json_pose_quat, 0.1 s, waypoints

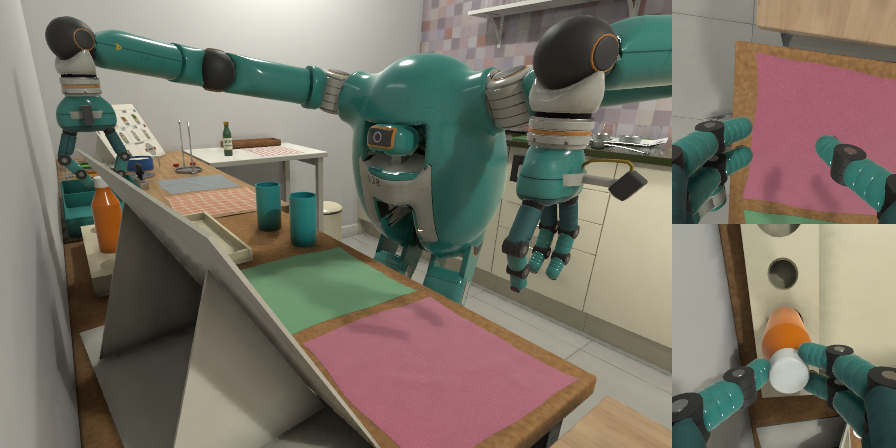R 664 -315 980, -1 0 -100, -96 30 1, 18, tips 0 -17 145, 12 18 146, -12 19 146. L 469 395 939, 0 -1 -100, 98 -20 0, 45, tips 0 31 145, 12 -30 147, -12 -30 147. Base. Camera 947 482 1138, -74 -60 -32, -63 78 1
{"right": {"position": [0.664, -0.315, 0.980], "rotation": [0.003, 0.593, -0.805, -0.003], "gripper": 0.018, "thumb": [0.000, -0.017, 0.145], "index": [0.012, 0.018, 0.146], "middle": [-0.012, 0.019, 0.146]}, "left": {"position": [0.469, 0.395, 0.939], "rotation": [0.001, 0.775, 0.632, -0.004], "gripper": 0.045, "thumb": [0.000, 0.031, 0.145], "index": [0.012, -0.030, 0.147], "middle": [-0.012, -0.030, 0.147]}, "base": [0.000, 0.000, 0.000]}

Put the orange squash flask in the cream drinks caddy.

{"right": {"position": [0.664, -0.315, 0.978], "rotation": [-0.004, 0.590, -0.807, 0.001], "gripper": 0.004, "thumb": [0.000, -0.003, 0.139], "index": [0.012, 0.006, 0.142], "middle": [-0.012, 0.006, 0.141]}, "left": {"thumb": [0.000, 0.032, 0.146], "index": [0.012, -0.031, 0.147], "middle": [-0.012, -0.031, 0.147]}}
